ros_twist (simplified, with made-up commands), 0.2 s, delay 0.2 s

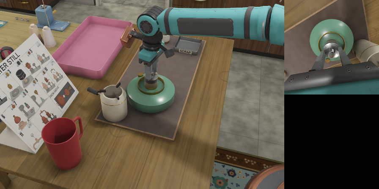R 726 276 147, 0 0 -100, -35 94 0, 42. Base. Camera 58 835 857, 58 -44 -69, -61 -79 -1

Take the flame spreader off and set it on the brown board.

twist: {linear: {x: 0.001, y: -0.001, z: 0.019}, angular: {x: 0.00, y: 0.00, z: 0.00}}
gripper: {position: 0.010}
cmd_vel: {linear: {x: 0.000, y: 0.000}, angular: {z: 0.00}}
